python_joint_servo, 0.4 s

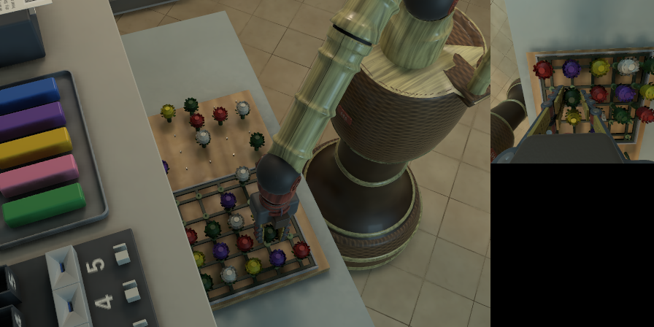R joints -22 26 31 81 0 42 -57, 607 238 100, 0 0 -100, 98 -18 0, 33. Torso joints 260. Camera 941 636 1272, -28 -43 -86, -86 51 2
arm.servo_j([-0.390, 0.459, 0.535, 1.407, 0.003, 0.739, -1.000])
arm.gripper.move(0.033)
torso.move(0.260)

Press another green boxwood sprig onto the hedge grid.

arm.servo_j([-0.387, 0.457, 0.536, 1.408, 0.003, 0.738, -1.003])
arm.gripper.move(0.025)
